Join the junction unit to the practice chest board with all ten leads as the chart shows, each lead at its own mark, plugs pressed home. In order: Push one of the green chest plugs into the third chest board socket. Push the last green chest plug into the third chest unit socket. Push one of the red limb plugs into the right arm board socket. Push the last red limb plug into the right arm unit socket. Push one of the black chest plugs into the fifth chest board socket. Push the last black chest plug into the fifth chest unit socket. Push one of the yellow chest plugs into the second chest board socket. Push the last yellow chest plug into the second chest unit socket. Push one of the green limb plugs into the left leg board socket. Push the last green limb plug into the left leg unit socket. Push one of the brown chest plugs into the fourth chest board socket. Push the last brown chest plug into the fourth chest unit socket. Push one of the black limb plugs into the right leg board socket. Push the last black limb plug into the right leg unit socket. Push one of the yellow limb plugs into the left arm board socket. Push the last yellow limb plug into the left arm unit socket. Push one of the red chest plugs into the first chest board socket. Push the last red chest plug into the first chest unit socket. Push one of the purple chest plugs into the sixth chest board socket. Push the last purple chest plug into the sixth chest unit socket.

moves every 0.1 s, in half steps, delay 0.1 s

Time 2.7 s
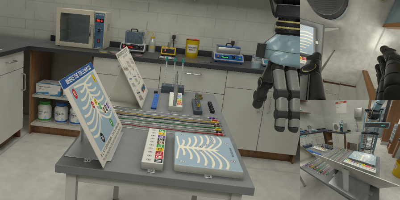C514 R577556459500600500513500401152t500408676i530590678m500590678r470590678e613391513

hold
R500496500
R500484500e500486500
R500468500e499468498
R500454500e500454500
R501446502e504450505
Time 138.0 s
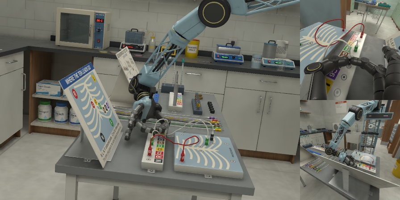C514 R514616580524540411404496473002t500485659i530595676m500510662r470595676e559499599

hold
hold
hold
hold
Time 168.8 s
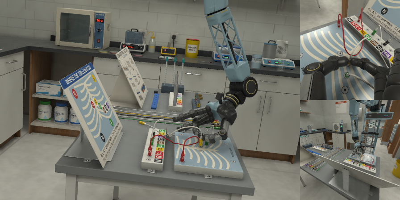C514 R558614571442563449429490570002t500484659i530617663m500510658r470617663e553464599

R501508502
Rt500508496i500498501m500490497r500497502
R501508502i500497502m500489496r500497502
hold
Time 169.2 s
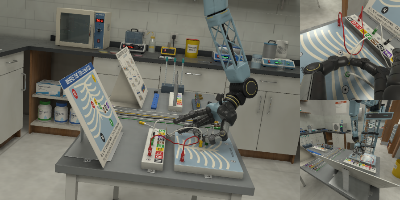C514 R558615571442563449429490570002t500484659i530615665m500510658r470614665e553465599

Rt500509495i500497502m500488495r500497502
hold
Rt500510494i500497502m500487494r500497502
hold
R500504500t500507495i500502499m500492496r500503498
R500498500t500500498i500510493m500501500r500510493
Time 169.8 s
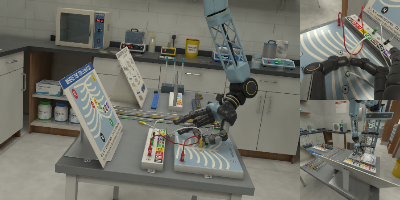C514 R558615571442563449429490570002t500484659i530610668m500510658r470610668e553465599

R500488500t500495499i500513490m500508501r500513490
R502476503i500511491m500510502r500511491
R511464512t500495500
R522460523m500503501
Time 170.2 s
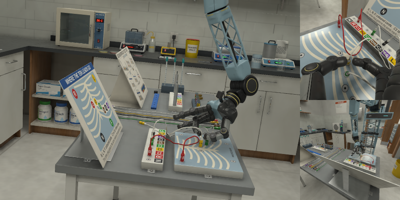C514 R558612571441564450429490570013t500481658i530623659m500517660r470622659e553462599

R531462532t500499500
R534472537e508488521
R530484530e508496521
R519490519e505498514
